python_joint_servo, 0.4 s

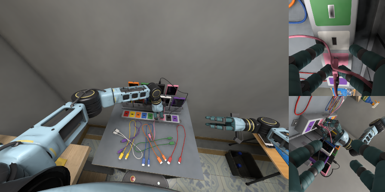R joints 10 72 -32 80 156 -81 -148, 410 -309 149, 9 97 -21, -58 22 78, 42, tips 19 -29 131, 19 29 131, -19 29 131, -19 -29 131. L joints 71 11 -90 71 85 -69 -124, 477 -54 51, -8 -27 -96, 100 -6 -6, 36, tips 18 26 131, 19 -27 131, -19 -13 130, -19 8 128. Torso joints 743. Base. Camera 129 8 622, 66 9 -74, 13 -99 0
right.servo_j([0.182, 1.258, -0.552, 1.395, 2.717, -1.411, -2.587])
right.gripper.move(0.042)
right.move_thumb(0.019, -0.029, 0.131)
right.move_index(0.019, 0.029, 0.131)
right.move_middle(-0.019, 0.029, 0.131)
right.move_ring(-0.019, -0.029, 0.131)
left.servo_j([1.238, 0.184, -1.577, 1.240, 1.492, -1.198, -2.164])
left.gripper.move(0.036)
left.move_thumb(0.018, 0.026, 0.131)
left.move_index(0.019, -0.027, 0.131)
left.move_middle(-0.019, -0.013, 0.130)
left.move_ring(-0.019, 0.008, 0.128)
torso.move(0.743)
base.move(0.000, 0.000, 0.000)

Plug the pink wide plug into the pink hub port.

right.servo_j([0.189, 1.255, -0.553, 1.391, 2.713, -1.413, -2.581])
right.move_ring(-0.019, -0.030, 0.131)
left.servo_j([1.225, 0.174, -1.579, 1.213, 1.500, -1.196, -2.183])
left.gripper.move(0.045)
left.move_thumb(0.020, 0.035, 0.131)
left.move_middle(-0.019, -0.016, 0.130)
left.move_ring(-0.019, 0.018, 0.129)
